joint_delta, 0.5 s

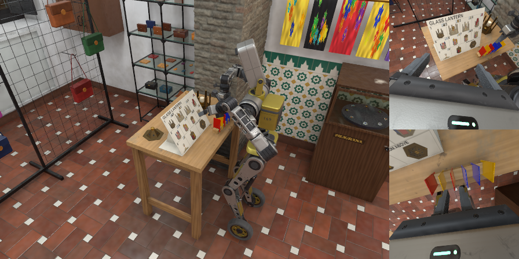R joints 88 37 -77 133 -83 100 102, 288 -103 185, 0 0 -100, -9 -100 0, 24. L joints 94 134 -40 132 -34 80 -22, 205 335 406, 66 -41 -63, -58 -81 -9, 110. Torso joints 431. Base. Camera -294 1506 1223, 36 -72 -59, -89 -45 -1

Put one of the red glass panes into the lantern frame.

R484509487507476491499500 B500500500
